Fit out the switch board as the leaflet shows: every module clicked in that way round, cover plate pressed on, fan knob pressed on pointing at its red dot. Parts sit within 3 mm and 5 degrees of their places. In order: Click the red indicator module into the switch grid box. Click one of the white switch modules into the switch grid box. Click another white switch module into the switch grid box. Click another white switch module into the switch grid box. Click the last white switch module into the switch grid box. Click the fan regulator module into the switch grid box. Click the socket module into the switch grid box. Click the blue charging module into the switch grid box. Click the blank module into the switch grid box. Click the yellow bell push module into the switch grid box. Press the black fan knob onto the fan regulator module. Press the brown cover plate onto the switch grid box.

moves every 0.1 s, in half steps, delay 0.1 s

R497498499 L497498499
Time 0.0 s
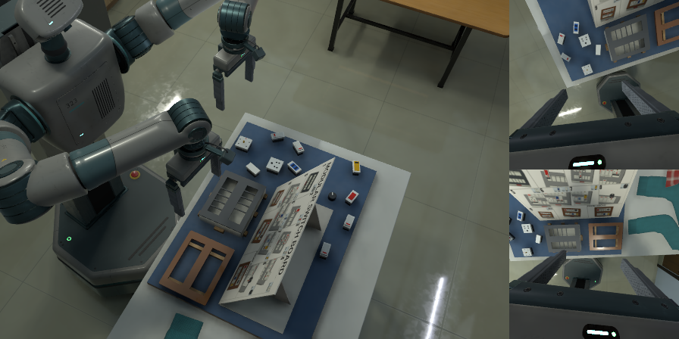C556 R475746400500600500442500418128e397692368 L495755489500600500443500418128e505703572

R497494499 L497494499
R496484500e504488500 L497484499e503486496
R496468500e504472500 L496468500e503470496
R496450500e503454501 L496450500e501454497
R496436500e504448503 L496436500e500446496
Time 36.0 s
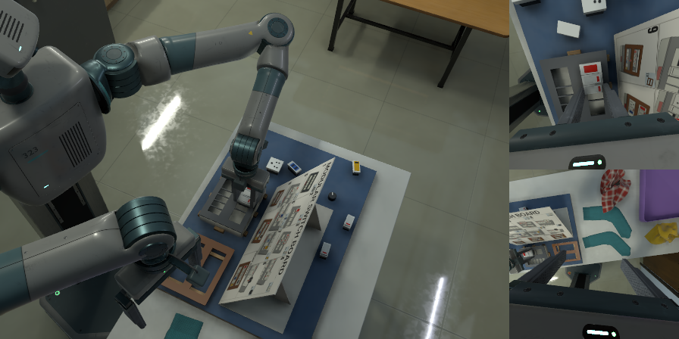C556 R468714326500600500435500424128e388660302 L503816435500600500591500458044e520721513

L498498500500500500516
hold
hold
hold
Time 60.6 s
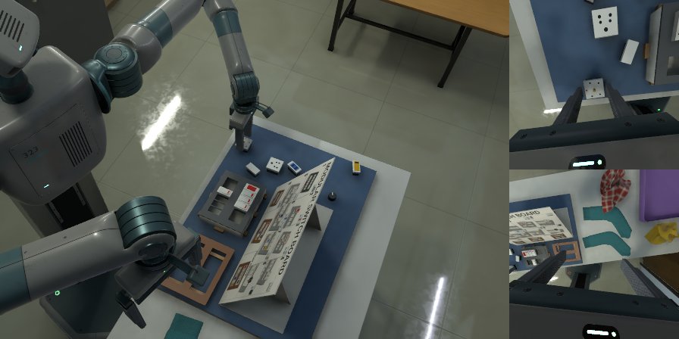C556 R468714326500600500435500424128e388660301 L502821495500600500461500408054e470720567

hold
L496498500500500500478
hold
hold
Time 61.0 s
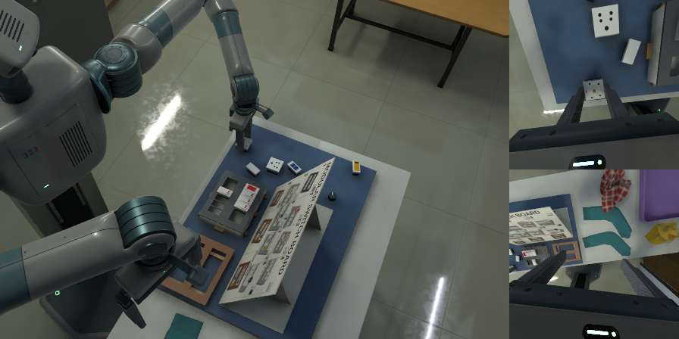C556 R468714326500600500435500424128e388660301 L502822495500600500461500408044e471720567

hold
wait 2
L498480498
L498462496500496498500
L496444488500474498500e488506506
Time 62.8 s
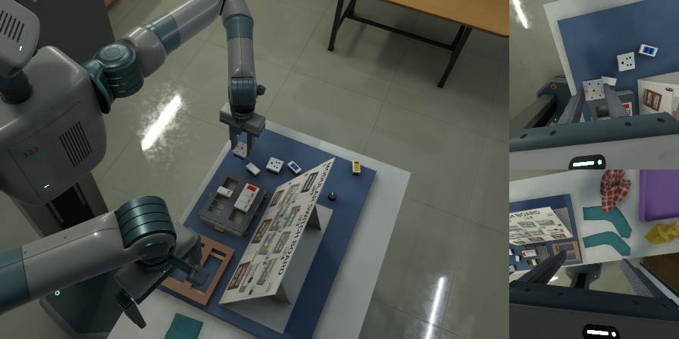C556 R468714326500600500435500424128e388660302 L500804473500600500592500461044e486720557

L493498446500382500500
L493498446498382500500
L493496446498382498500
L493496446498382498500e556490443
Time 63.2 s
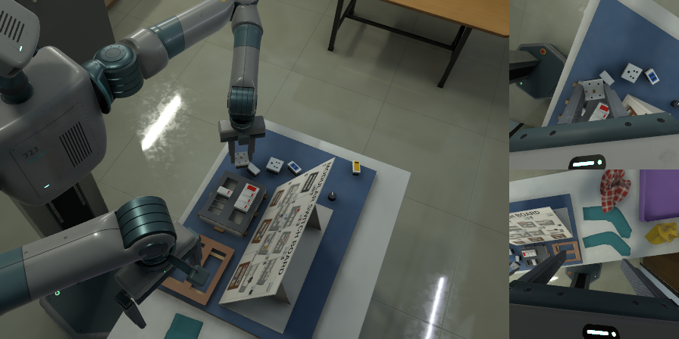C556 R468714326500600500435500424128e388660302 L500804465500600500597500526044e496719548

L493498446500382500500e556490439
L493498446500382500500e552488437
L493498446500382500500e550490435
L493496446500382500500e548490435
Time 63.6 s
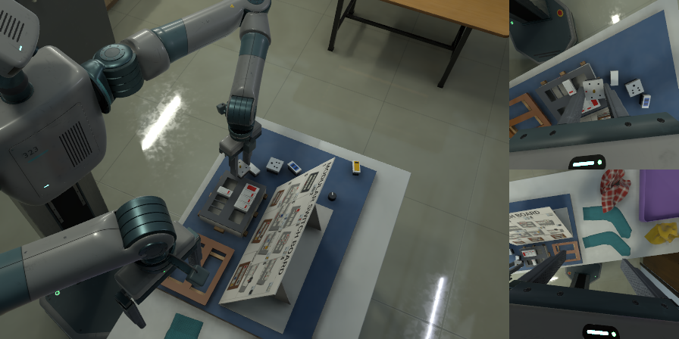C556 R468714326500600500435500424128e388660301 L499804456500600500560500580044e504718539

L494496444500384500500e546492433
L494498442498384500500e542494431
L494498440498384498500e542496429
L494500438500384500500e542498425
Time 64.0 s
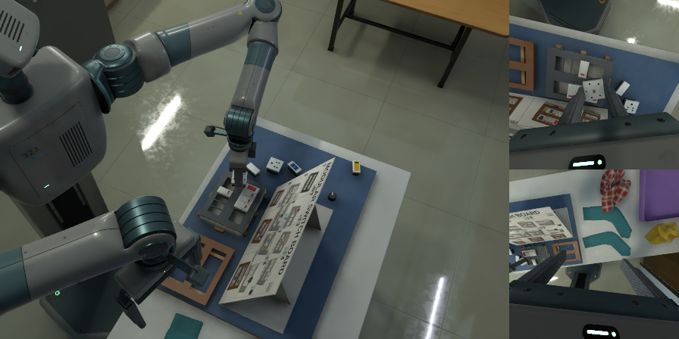C556 R468714326500600500435500424128e388660301 L499804447500600500500500600044e511716529

L492500436500384500500e540498421
L492502434500386500500
L492502434500392500500
L493502448500420500500
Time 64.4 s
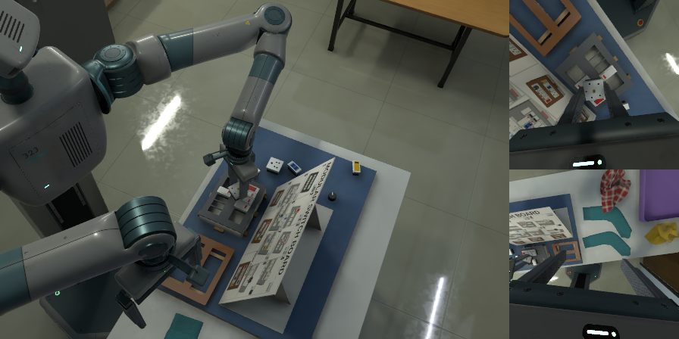C556 R468714326500600500435500424128e388660302 L498804436500600500440500580044e518716517

L495500468500452500500
L496500484498476500500
L496500492498488500500
L496500494498490500500
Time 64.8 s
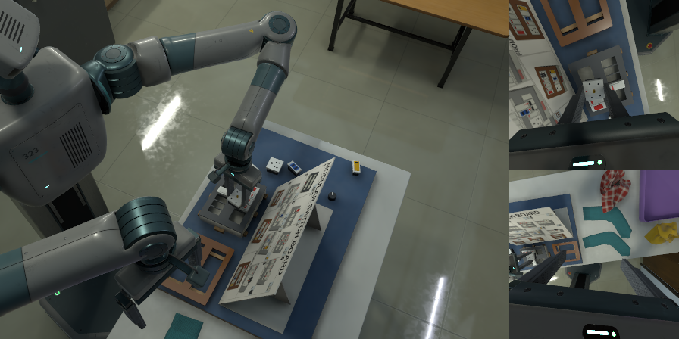C556 R468714326500600500435500424128e388660302 L498805431500600500419500559044e521717510

L496500492500492498500
L498498492500492498500
L498498492502492500500
L496498492500492500500
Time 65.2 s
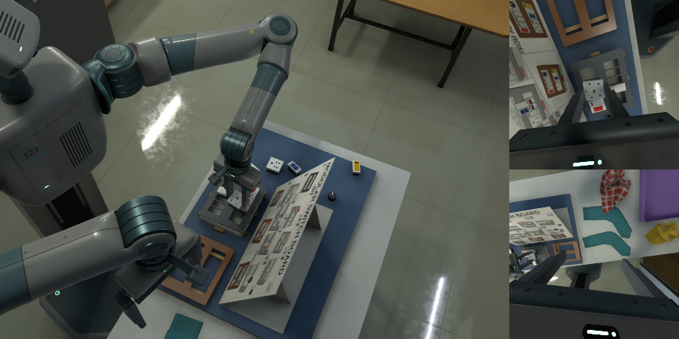C556 R468714326500600500435500424128e388660302 L498805429500600500416500555044e522717509

Re504504498 L494500488500494500500e504520484
L490500482500494500500e502556490
L490500482500494500500e496590494
L494500490500492500500e488608506
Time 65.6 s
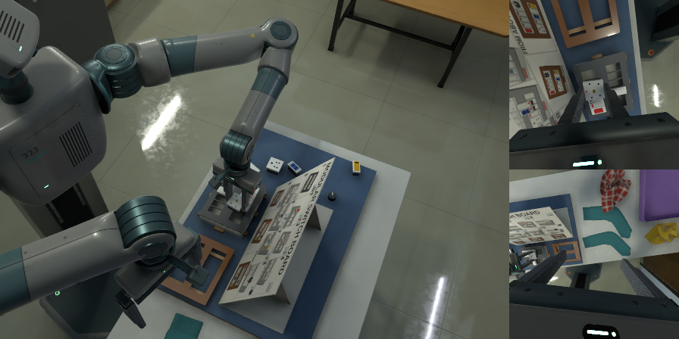C556 R468714326500600500435500424128e388660301 L497805427500600500415500552044e522720507

L500500500500490498500e480614513
L502498498e478610505
L500498492500492498500e478608493
L498498488500494498500e476608483
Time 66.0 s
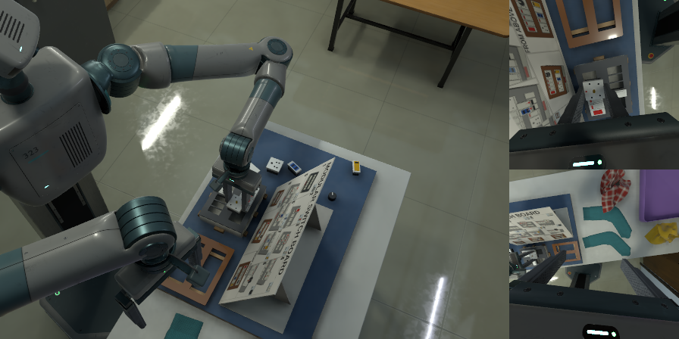C556 R468714326500600500435500424128e388660301 L497805426500600500412500548044e520737508

L498500492500490498500e468614481
L498506496500490500500e466604485
L498516490e472582481
L496520484
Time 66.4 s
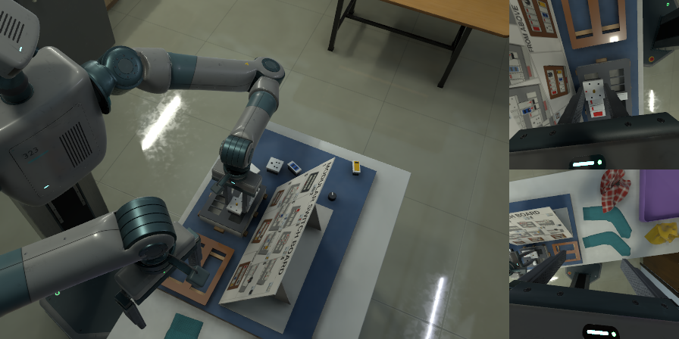C556 R468714326500600500435500424128e388660301 L497806425500600500410500544044e515754506

hold
L496506490
hold
hold
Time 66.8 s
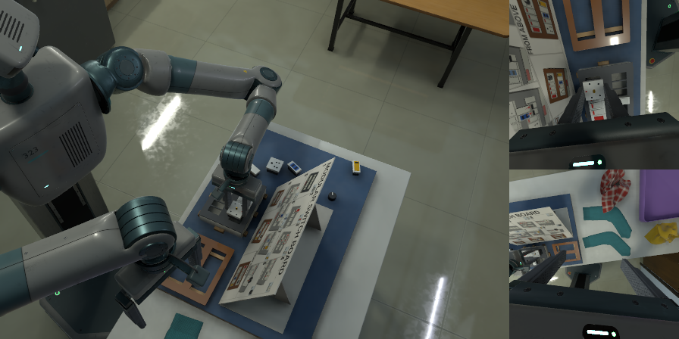C556 R468714326500600500435500424128e388660301 L497808423500600500410500543044e513761504

hold
L498506500500498500500
L500514500
L500520500
L498522500
L498524500
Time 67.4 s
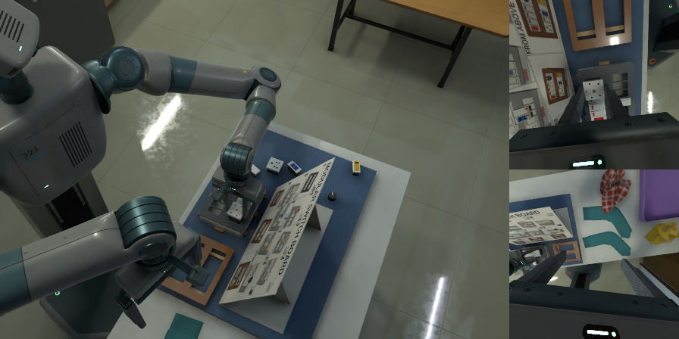C556 R468714326500600500435500424128e388660301 L497810423500600500409500542044e513762504

L498526500
L498526500
L498526500
L498522500
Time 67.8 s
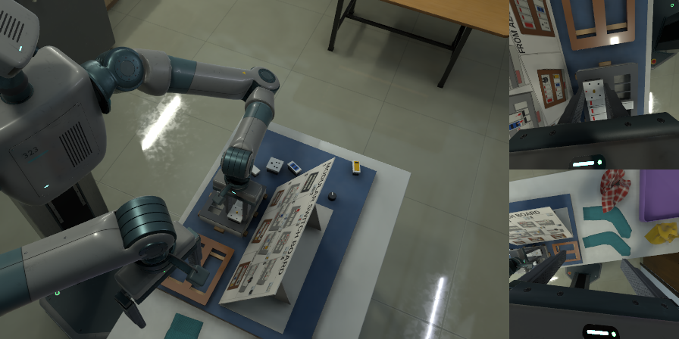C556 R468714326500600500435500424128e388660301 L498815423500600500409500542044e511763505

L496518500
L496514500
L498512500
L498506500
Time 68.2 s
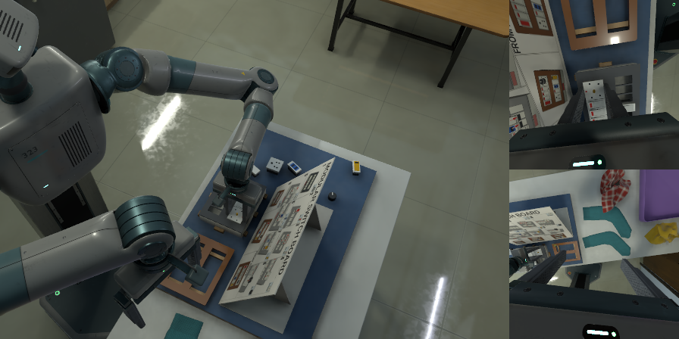C556 R468714326500600500435500424128e388660301 L498817423500600500409500542044e511764505

L498500500
hold
hold
hold
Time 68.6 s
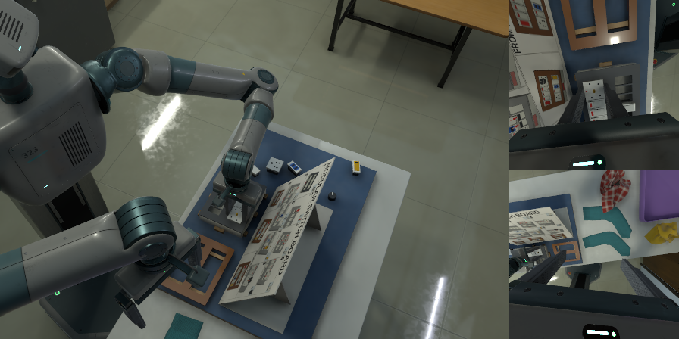C556 R468714326500600500435500424128e388660301 L498817423500600500409500542044e511764505

L498498500
hold
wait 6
L498498500500500500516
hold
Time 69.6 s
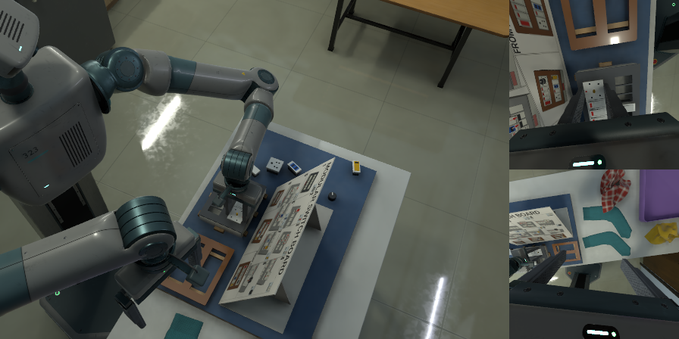C556 R468714326500600500435500424128e388660301 L498817423500600500409500542044e511764505

hold
hold
hold
L498488502
L500474504
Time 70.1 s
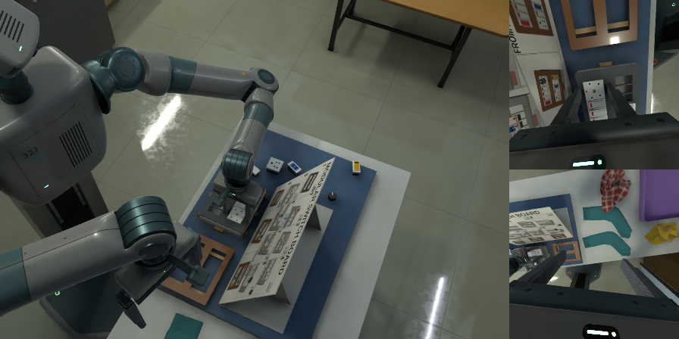C556 R468714326500600500435500424128e388660301 L498817423500600500409500542060e511764505

L511458522502500498500
L529452551504500496500
L548456583508498496500
L565466610510498494500
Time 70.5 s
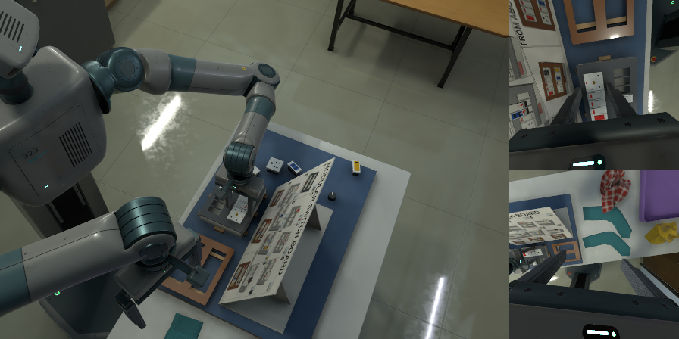C556 R468714326500600500435500424128e388660301 L500811427501600501409500542060e512761507

L573480624512498494500
L578488630514498494500
L578496634514498494500
L578500634514498492500
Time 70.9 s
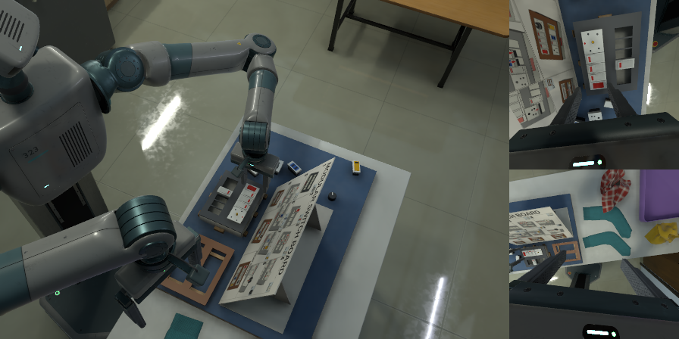C556 R468714326500600500435500424128e388660301 L512808447503600508409500541060e509748524

L575508626512498492500
L567518614510498494500
L552526589508500496500
L534532561
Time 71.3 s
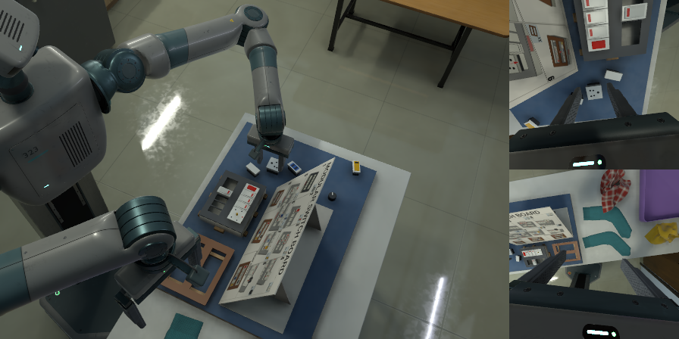C556 R468714326500600500435500424128e388660301 L524810467506599514408500540060e503734539

L519528535
hold
hold
hold
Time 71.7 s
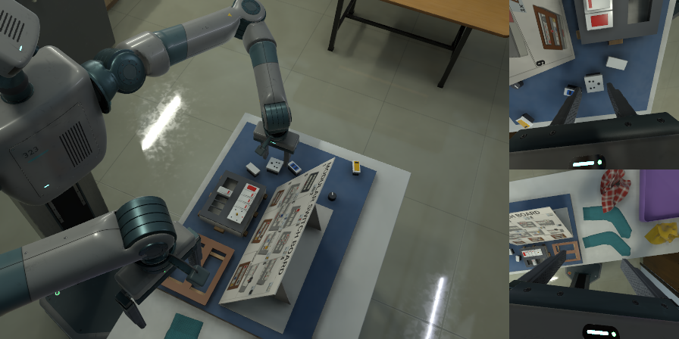C556 R468714326500600500435500424128e388660301 L528814473507598516408500540060e500730542

hold
L496512500
L494526500500498498494
L494538500
L494538500
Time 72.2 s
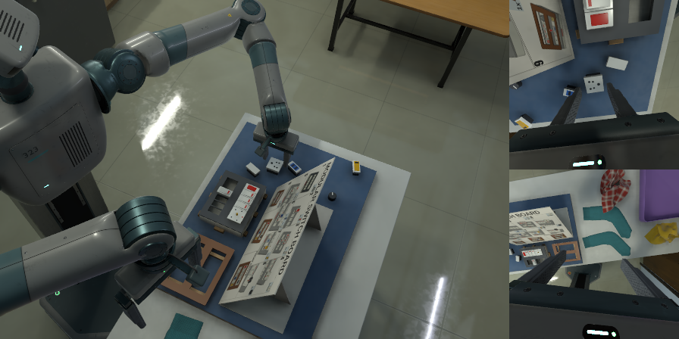C556 R468714326500600500435500424128e388660301 L528816473507598516408500540058e500730542

L496526500500500500500
hold
hold
L498498500500500500478
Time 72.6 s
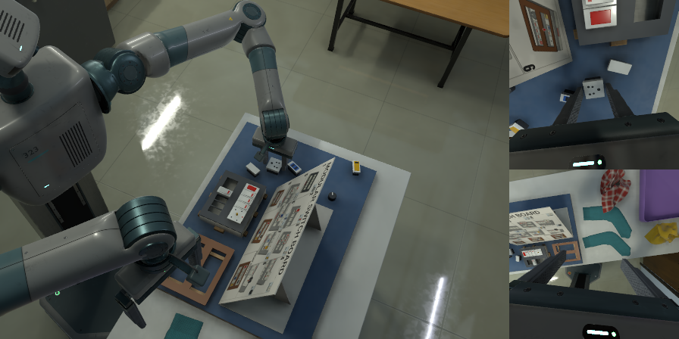C556 R468714326500600500435500424128e388660301 L528821473507598516408500540054e501733542

L498498500
hold
hold
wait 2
L498482500500504500500
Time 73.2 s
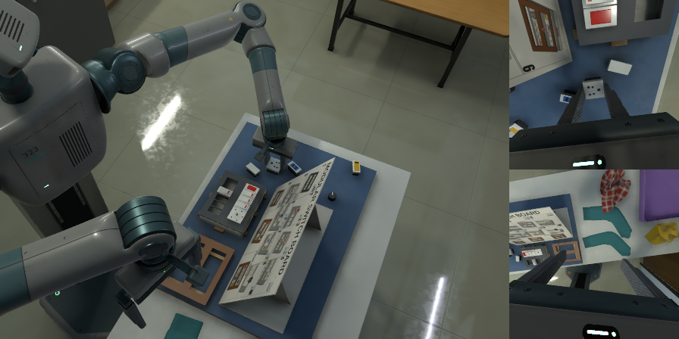C556 R468714326500600500435500424128e388660301 L528821473507598516408500540044e501733542

L498466500500512500500
L496450498500536500500
L492442494500560500500
L486442488500586500500
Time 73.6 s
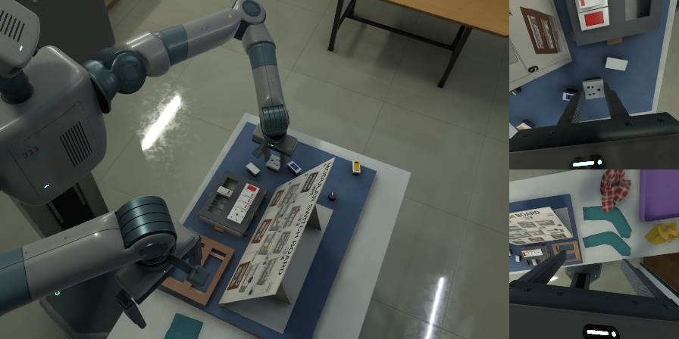C556 R468714326500600500435500424128e388660301 L527817473508598515413500549044e500731542

L478444483500602500500
L471454479500610500500
L465462475500614500500
L459470473500616500500
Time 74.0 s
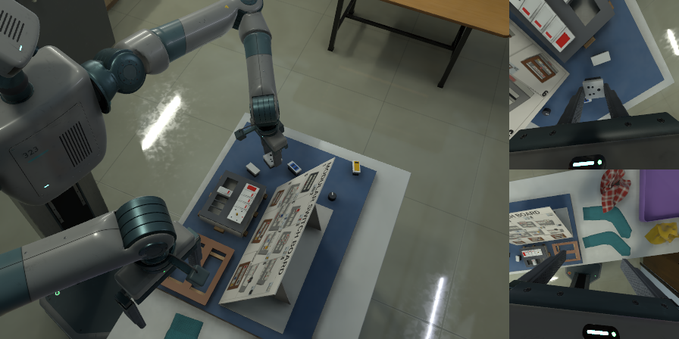C556 R468714326500600500435500424128e388660301 L524808470515598509452500588044e498724545

L457476471500616500500
L455482471500618500500
L453488471500618500500
L453492471500618500500
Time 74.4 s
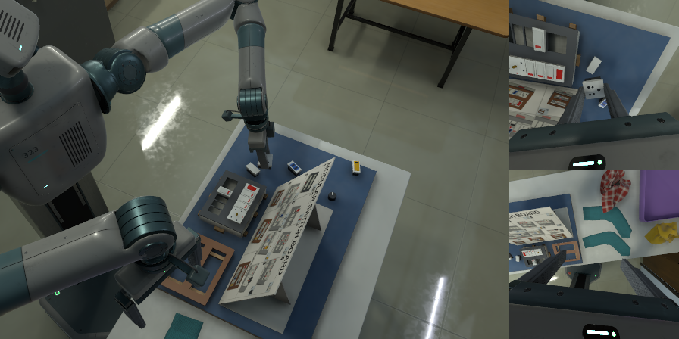C556 R468714326500600500435500424128e388660301 L518805466518598498516499599044e496717548

L451494471500618502500
L449496471500616502500
L447496471500616502500
L447498471498616500500
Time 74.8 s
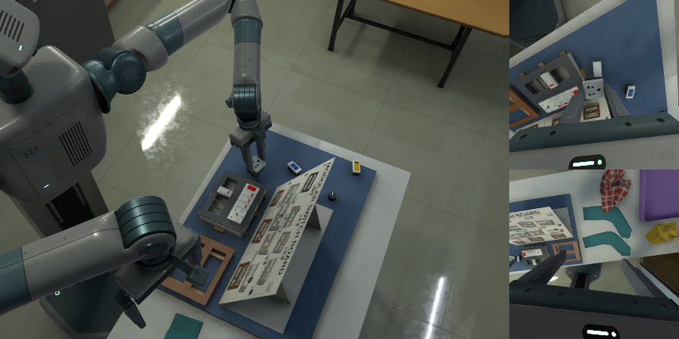C556 R468714326500600500435500424128e388660301 L511804461512599488573499568044e494713550

L445498470498618500500
L443500470500616500500
L441502470500614500500
L439504470500606500500
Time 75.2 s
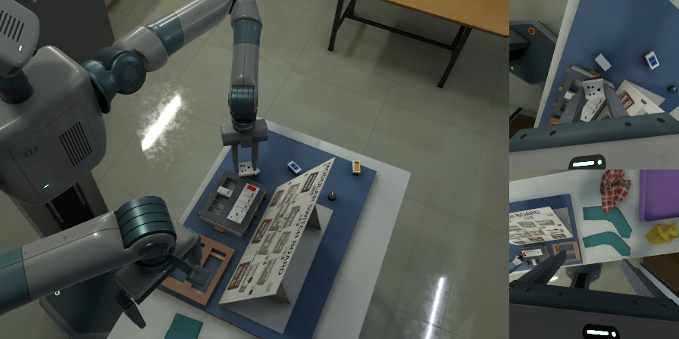C556 R468714326500600500435500424128e388660301 L502804456502598483599500510044e495714550

L443508472500594500500
L451514477500566500500
L459518481500540502500
L472514487
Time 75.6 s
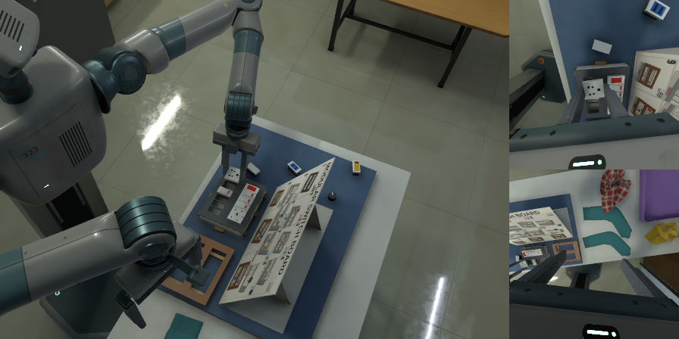C556 R468714326500600500435500424128e388660301 L494806452494598484593499462044e498722546

L484508494
hold
hold
L498498500500500498500
hold
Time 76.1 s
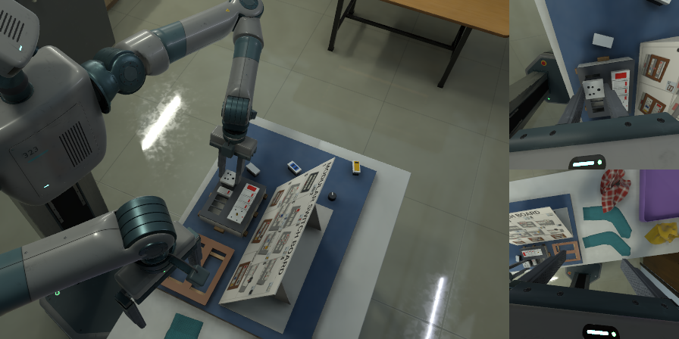C556 R468714326500600500435500424128e388660301 L491808451492598484591500458044e499726545

hold
hold
L496506500
L496514500
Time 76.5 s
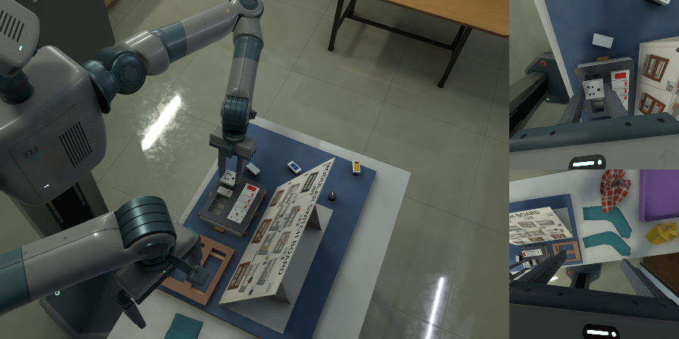C556 R468714326500600500435500424128e388660301 L491808450493598484591500458044e499726545

L496520500
L498522500
L498522500e504508494
L498524500
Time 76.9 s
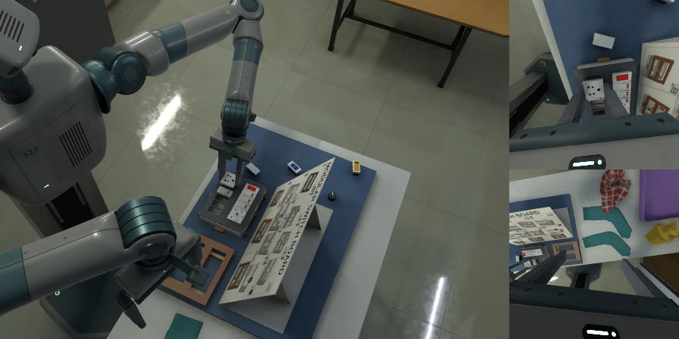C556 R468714326500600500435500424128e388660301 L491811451493598484591500458044e499728544

L498524500
L498526500
L498524500
L496520500
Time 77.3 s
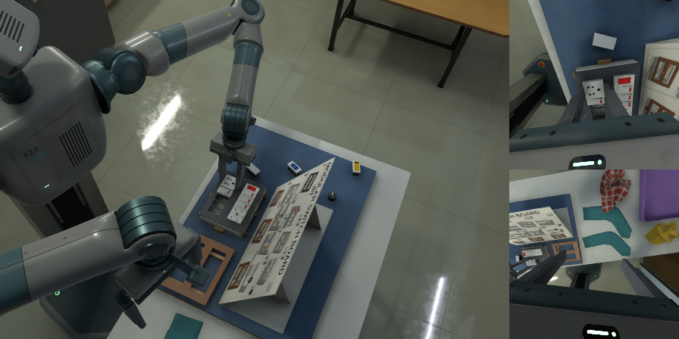C556 R468714326500600500435500424128e388660301 L491816451493598484591500458044e499729544

hold
L498510500
L498504500
L498498500
